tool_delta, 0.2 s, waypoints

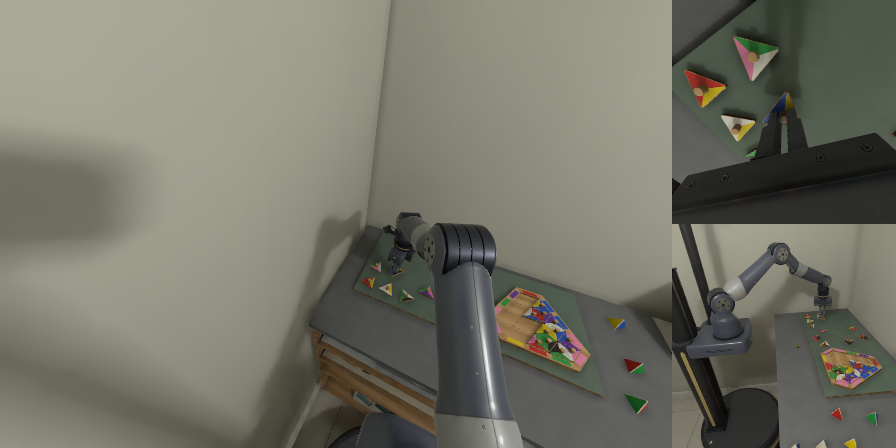R 235 707 556, 0 100 -1, 64 1 77, 11. Base. Camera 768, 0 66 75, 100 0 0

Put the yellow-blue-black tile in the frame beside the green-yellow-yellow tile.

R422519480500500541489 B500500500
